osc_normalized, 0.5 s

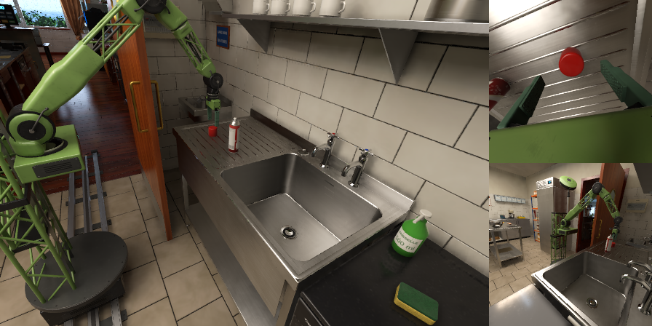R 872 0 94, 0 0 -100, 11 99 0, 104. Base. Camera 229 -1173 622, 52 67 -52, 81 -58 7

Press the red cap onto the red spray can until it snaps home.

[-0.005, 0.010, -0.192, 0.000, 0.000, 0.000, -0.44, 0.000, 0.000, 0.000]
